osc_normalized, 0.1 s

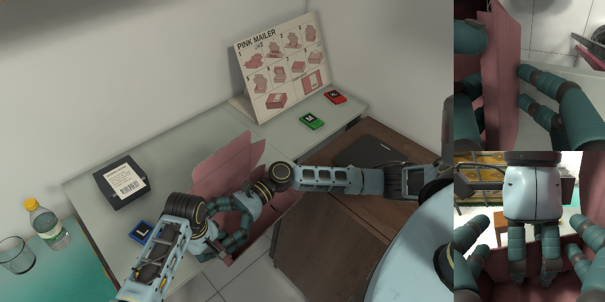R 439 25 939, 11 98 -17, 99 -12 0, 82, tips 19 -49 131, 19 49 131, -19 49 131, -19 -55 130. L 442 52 870, -5 -17 -98, 2 99 -17, 10, tips 19 -5 128, 19 -32 131, -19 -36 131, -19 -7 127. Base. Camera 135 288 1639, 49 -49 -72, -72 -70 -1

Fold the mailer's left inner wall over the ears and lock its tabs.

[0.000, 0.000, 0.000, 0.000, 0.000, 0.000, -0.47, 0.000, 0.000, 0.000, 0.000, 0.000, 0.000, 0.000, 0.000, 0.000, 0.000, 0.008, -0.004, 0.000, 0.000, 0.000, 0.000, 0.000, 0.000, 0.81, 0.000, 0.000, 0.000, 0.000, 0.000, 0.000, 0.000, 0.000, 0.000, 0.000, 0.000, 0.000, 0.000, 0.000, 0.000]
